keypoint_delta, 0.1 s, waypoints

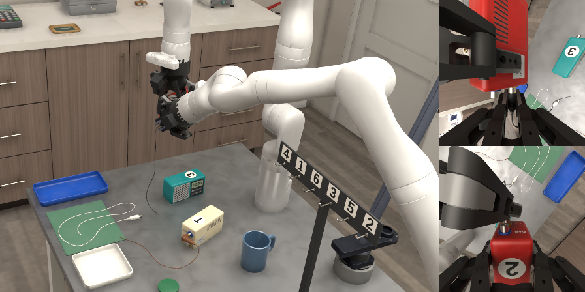R -59 688 1359, 0 100 0, -88 0 48, 49. L -78 716 1305, -48 65 59, 60 74 -32, 11. Camera 994, 5 51 86, 100 -10 0

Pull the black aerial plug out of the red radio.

R500500500491499504508499495 L499500500494492503508508496
